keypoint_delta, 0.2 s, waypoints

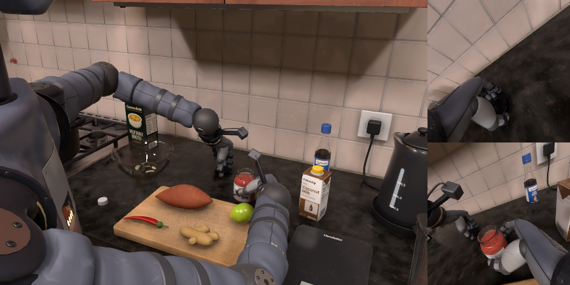R 89 507 860, -57 53 62, 74 0 68, 52, tips 15 14 124, 24 81 125, 6 81 126, -10 43 56, -22 42 51. L 32 526 1015, 0 100 1, -38 1 -92, 49, tips 17 -19 124, 21 -88 129, 4 -77 126, -12 -82 122, -27 -86 109. Camera 541, 0 39 92, 100 0 0

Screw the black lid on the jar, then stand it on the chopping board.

R501500501510501510489501490t503531493i499484498m500486497r500500500l501499501 L500504502504500511493502483t497483497i500496499m501512498l500502500
